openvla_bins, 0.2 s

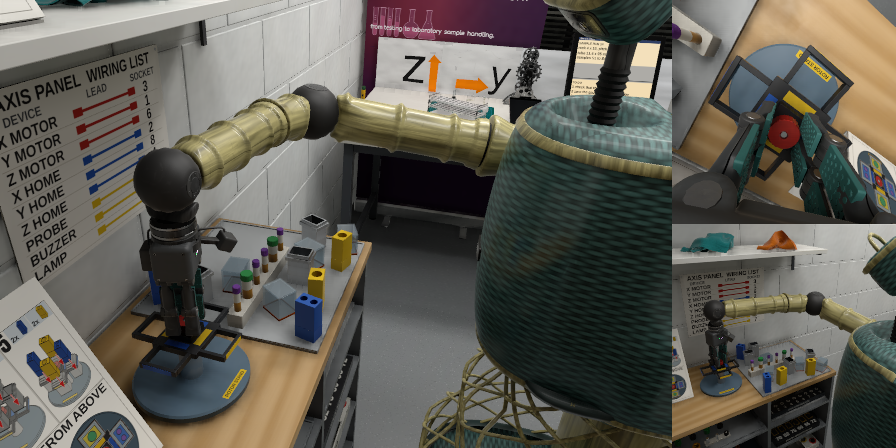R -234 144 810, -4 88 48, 5 48 -88, 29. Camera 653, 3 -88 -48

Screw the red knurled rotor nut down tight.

128 128 128 128 129 129 48
